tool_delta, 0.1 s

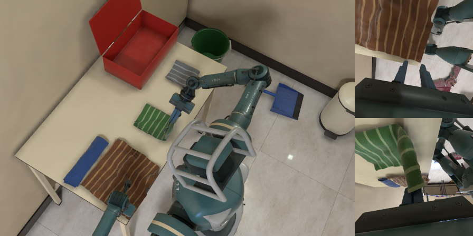R 89 1642 862, -44 69 -58, 86 15 -48, 3. L -110 1660 439, 4 99 10, 86 1 -50, 32. Base. Camera 1758, 6 88 47, 100 -7 0

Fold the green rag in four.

R505479502491501509497 L500500500
